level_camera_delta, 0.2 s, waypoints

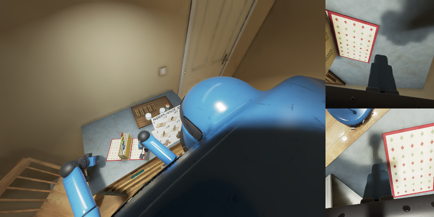R -123 834 285, -5 100 0, -100 -5 -4, 0. L -453 793 216, 0 88 47, -99 6 -11, 0. Base. Head -50 50. Camera 902, 0 77 64, 100 0 0

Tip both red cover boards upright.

R500499500500500500500 L496536529504508501501 B500500500
